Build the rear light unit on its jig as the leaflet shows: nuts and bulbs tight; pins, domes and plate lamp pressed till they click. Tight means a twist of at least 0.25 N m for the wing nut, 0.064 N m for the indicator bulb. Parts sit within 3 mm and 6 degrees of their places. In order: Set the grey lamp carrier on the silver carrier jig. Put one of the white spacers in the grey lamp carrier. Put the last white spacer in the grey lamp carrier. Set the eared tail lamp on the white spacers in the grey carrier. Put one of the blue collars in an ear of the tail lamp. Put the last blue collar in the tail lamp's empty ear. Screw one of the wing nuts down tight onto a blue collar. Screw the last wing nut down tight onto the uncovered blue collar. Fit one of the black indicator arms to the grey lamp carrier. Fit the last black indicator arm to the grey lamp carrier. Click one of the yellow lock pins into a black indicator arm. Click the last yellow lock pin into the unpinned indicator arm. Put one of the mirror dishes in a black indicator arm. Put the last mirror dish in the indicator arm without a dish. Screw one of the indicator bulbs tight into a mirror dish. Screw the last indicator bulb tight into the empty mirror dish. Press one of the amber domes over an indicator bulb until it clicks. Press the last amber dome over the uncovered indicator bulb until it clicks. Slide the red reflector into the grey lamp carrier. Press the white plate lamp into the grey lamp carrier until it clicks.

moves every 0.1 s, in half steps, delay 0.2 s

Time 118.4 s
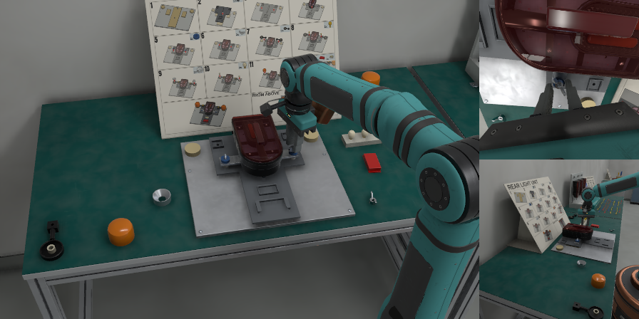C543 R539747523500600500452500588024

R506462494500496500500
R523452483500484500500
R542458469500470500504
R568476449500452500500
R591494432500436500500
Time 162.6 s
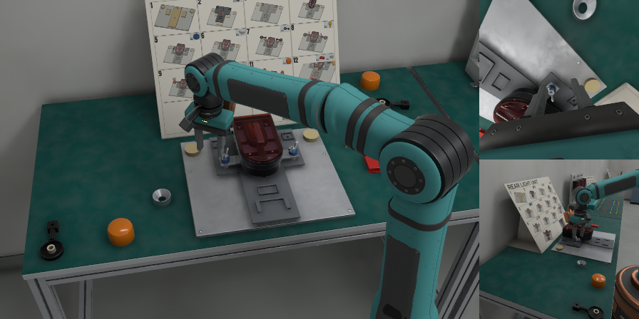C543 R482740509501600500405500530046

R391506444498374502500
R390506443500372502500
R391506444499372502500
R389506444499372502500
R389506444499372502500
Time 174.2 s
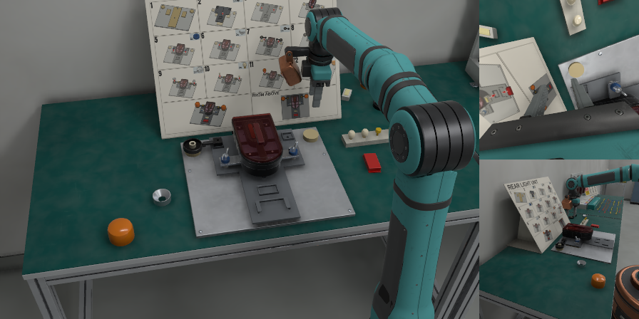C543 R558736561499600500505500400046

R640520549502508498500
R641520549502506498500
R640520549502508498500
R638522548500508498500
R638522549500508498500
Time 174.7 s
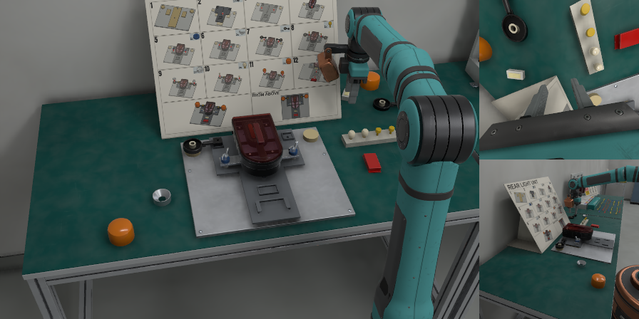C543 R586740571499600500500500400046

R639522549500506498500
R638524548500506498500
R628526545500506498500
R614526541502506498500
R588524531
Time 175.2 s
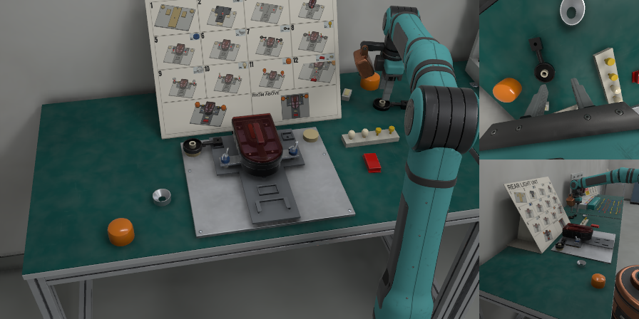C543 R613745581499600500495500400046

R564520522502504498500
R537512511
hold
R506502500500500500500
hold
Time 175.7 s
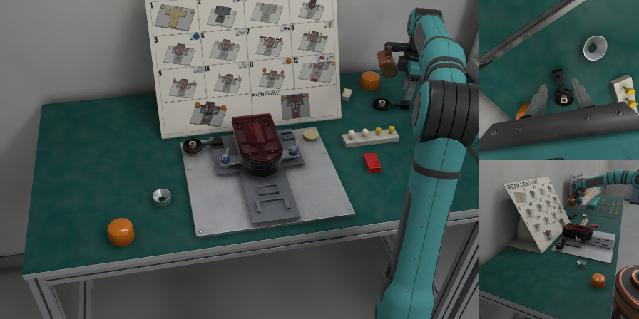C543 R630750587500600500492500400046

R498498498
hold
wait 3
R496496498
hold
hold
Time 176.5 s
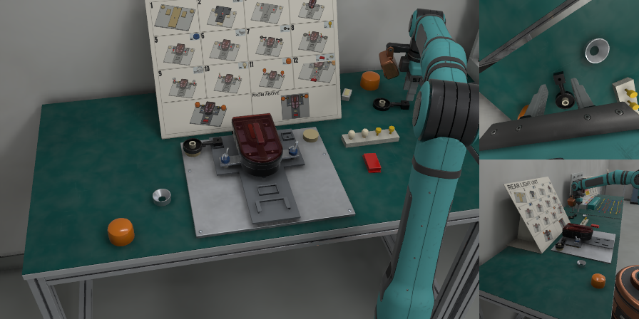C543 R631750587500600500492500400046

hold
hold
R500512496
R500526496
R500540496
R498546498
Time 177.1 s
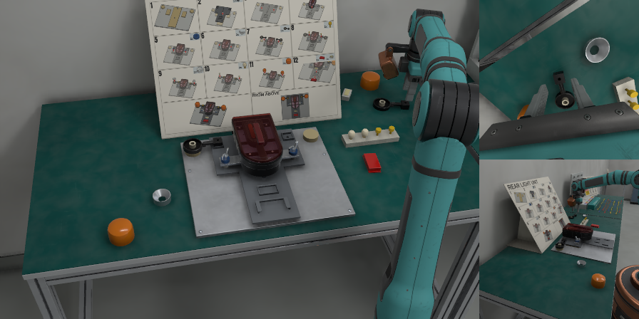C543 R631751587500600500492500400046

R498540498
R498530498
R498518498
hold
hold
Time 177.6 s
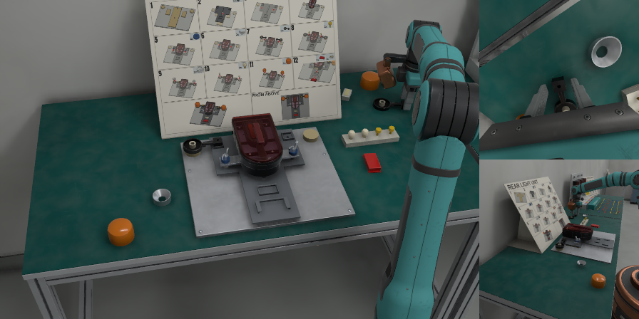C543 R631759587500600500492500400046

R500498498500500500460
R500496498500500500460
R500496498500500500460
R500496498500500500477
hold
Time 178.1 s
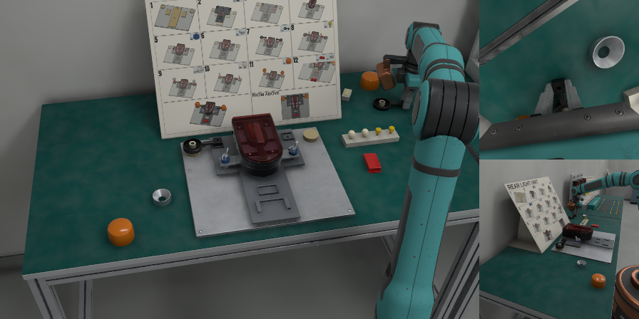C543 R631760587500600500492500400023

hold
R496472494500502500500
R489448491500508500500
R474418474502526500500
R454406454500548500500
R427412433500574500500
R406430417500592500500
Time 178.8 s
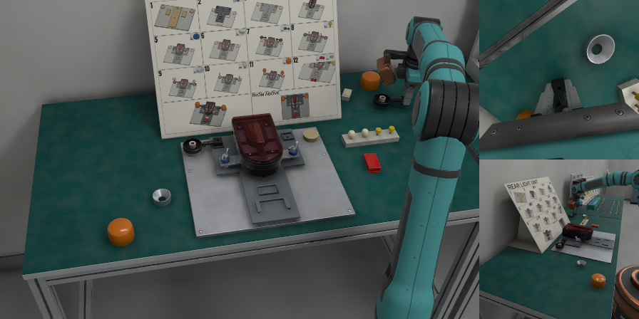C543 R629754586500600500488500401023

R391454410500606500500
R381472407500616500500
R375488409500620500500
R371496414500622500500
R367502420500624500500
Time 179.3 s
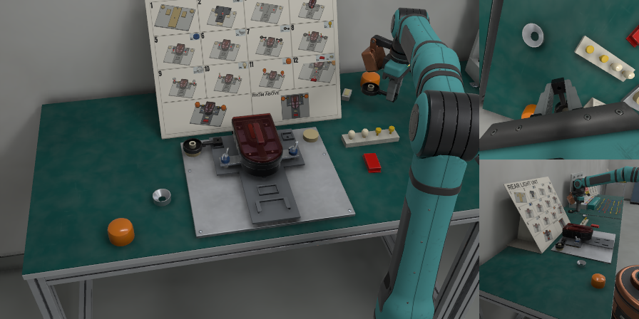C543 R612742571500600500433500426023

R363504426501624503500
R359504431501626503500
R356504437500624502500
R354504445500624502500
R351506451500624500500
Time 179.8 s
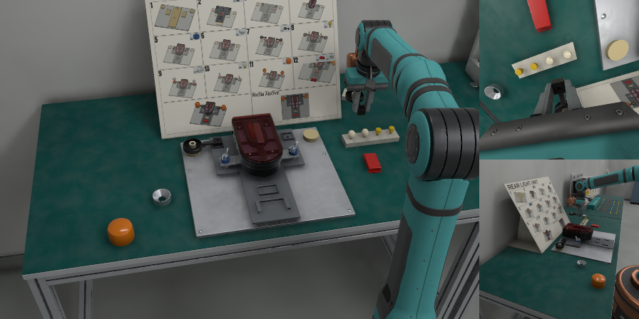C543 R586742556500600500400500500023

R349510458500624500500
R350510465500620500500
R359516473500612503500
R371520480500600503500
R400522486501578503500
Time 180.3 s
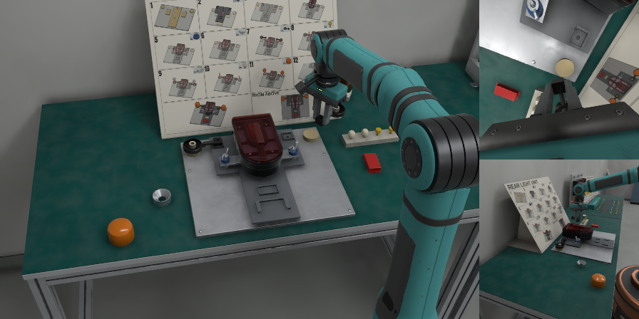C543 R557744547501600500434501575023

R429522491499556502500
R460516495499532502500
hold
R494502499500506500500
hold
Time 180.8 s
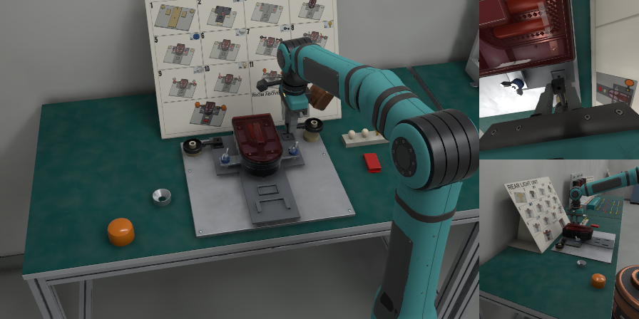C543 R538749544500600500479500598023

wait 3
R500498498
hold
R502498498
hold
hold
R502504498
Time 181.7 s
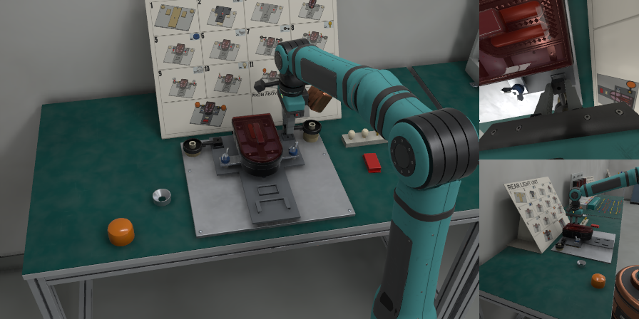C543 R537749544500600500482500598023

R503510496
R503516496
R502518498
R500520498
R500520498
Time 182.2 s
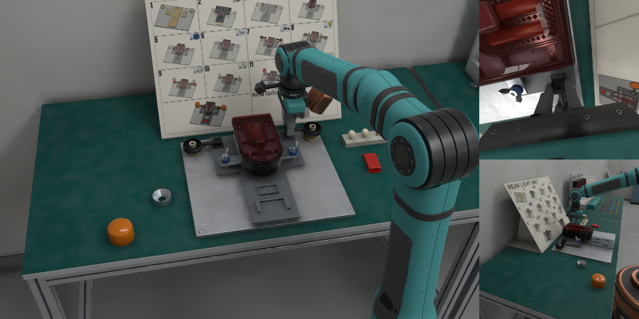C543 R537751544500600500482500598023

hold
R500506498
hold
hold
R500500498500500502515
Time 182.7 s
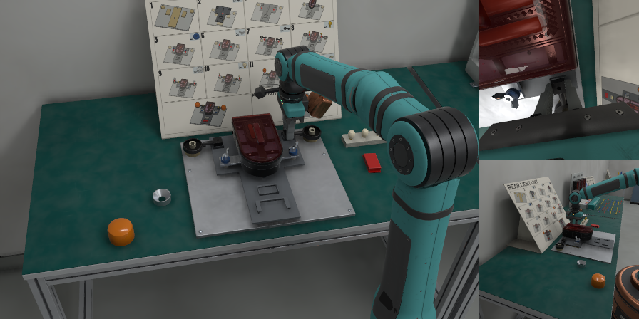C543 R537754544500600500482500598023

hold
hold
hold
hold
hold
R504476499
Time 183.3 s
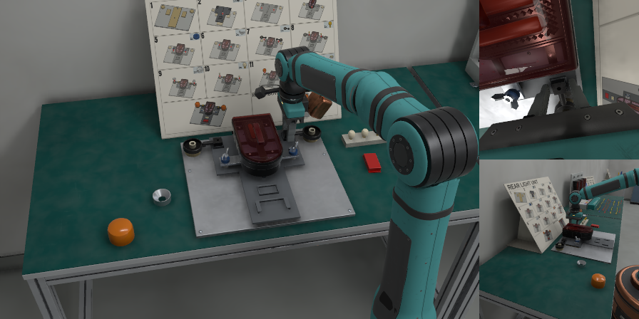C543 R537755544500600500482500598038

R510454500
R534434502
R562426505500500500490
R594440507
R618460510
R634478511
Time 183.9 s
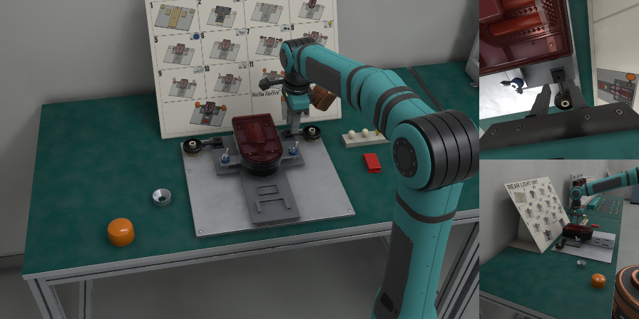C543 R541747544500600500482500598028

R640492512
R642498512
R644502512
R645504510
R645504510
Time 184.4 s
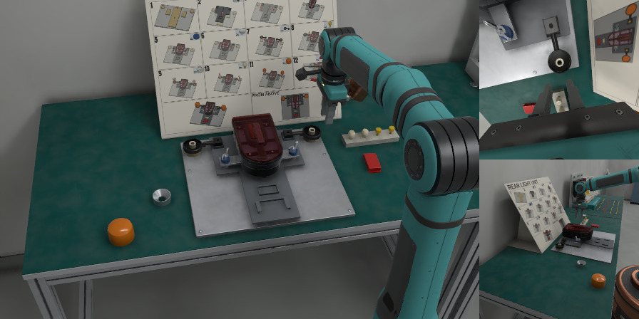C543 R569742547499600500482500598028

R645504510
R642506512
R632510510
R616516509
R590518506
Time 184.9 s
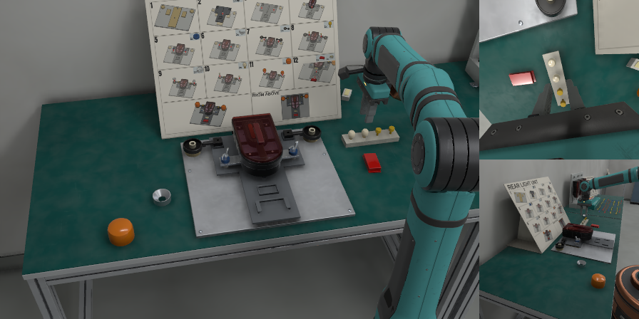C543 R594743549499600500482500598028

R562520503
R536514501
hold
R506502499
hold
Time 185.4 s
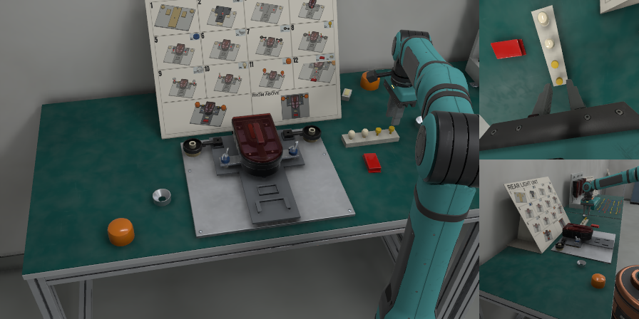C543 R611746551499600500482500598028

hold
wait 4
R496496497
hold
hold
hold
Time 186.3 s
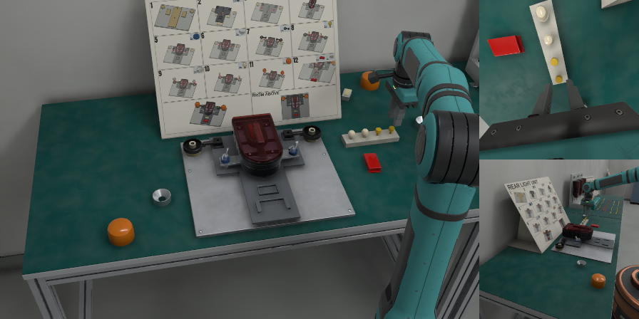C543 R612747551500600500482500598028

hold
R498518498
R500536498
R500546498
R500542498
R498526498
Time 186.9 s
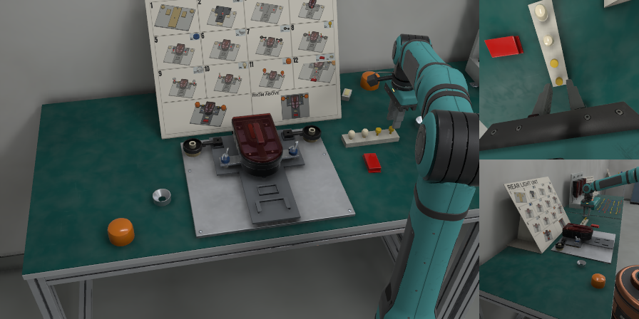C543 R612750551500600499482500598028

hold
hold
R498498498502500498472
hold
hold
